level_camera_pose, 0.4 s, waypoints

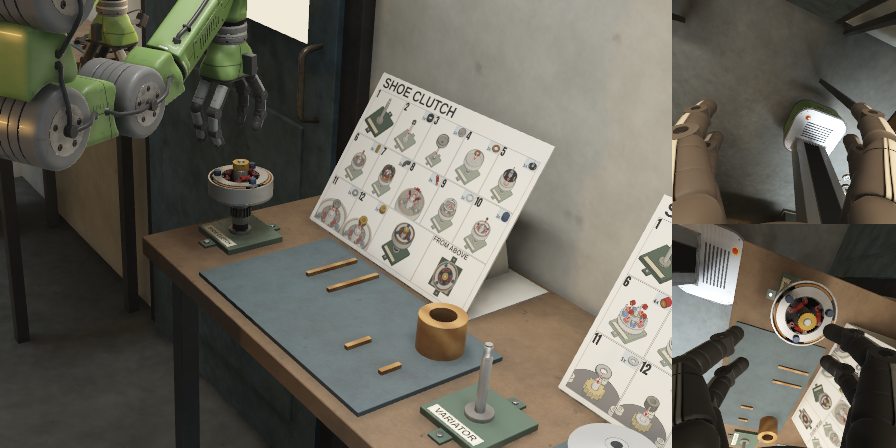R -146 548 1493, 2 100 2, 57 -2 82, 77, tips 18 -47 147, 18 46 146, -18 47 147, -18 -47 147. L -403 595 1816, 0 100 0, 82 0 -58, 126, tips 18 74 147, 18 -74 147, -18 -74 147, -18 74 147. Base. Camera 762, 2 43 90, 100 -5 0
R464637623502600502557498582077t500500500i500500500m500500500r500500500 L399649704500600500582500442126t500500500i500500500m500500500r500500500 B500500500

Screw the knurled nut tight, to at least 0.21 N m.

R457633619502600501557498582080t500499500i500501500m500501500r500499500
